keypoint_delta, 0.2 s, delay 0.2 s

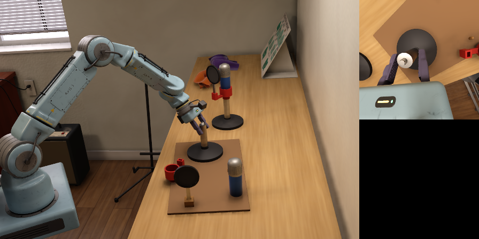R 4 736 1419, 48 84 -27, -48 -1 -88, 43. Base. Camera 851, -4 43 90, 100 10 0

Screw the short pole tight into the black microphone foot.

R537482467419532568470533553 B500500500
